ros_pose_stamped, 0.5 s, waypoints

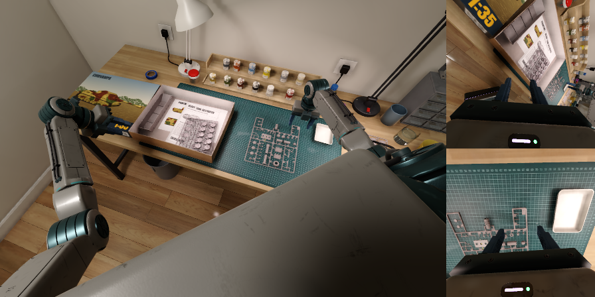R 507 -614 70, 0 0 -100, -66 -75 0, 70. L 714 91 203, 10 -59 -80, -2 -81 59, 40. Camera 117 -33 828, 48 -23 -85, -44 -90 0
right_pose: {position: {x: 0.5069, y: -0.6138, z: 0.0699}, orientation: {x: -0.935, y: 0.355, z: 0.002, w: 0.001}}
right_gripper: {position: 0.0700}
left_pose: {position: {x: 0.7136, y: 0.0913, z: 0.2035}, orientation: {x: 0.949, y: 0.007, z: 0.048, w: 0.310}}
left_gripper: {position: 0.0396}

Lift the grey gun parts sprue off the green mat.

right_pose: {position: {x: 0.5120, y: -0.6198, z: 0.0482}, orientation: {x: -0.932, y: 0.363, z: -0.002, w: 0.001}}
left_pose: {position: {x: 0.7126, y: 0.0730, z: 0.2027}, orientation: {x: 0.935, y: 0.007, z: 0.055, w: 0.350}}
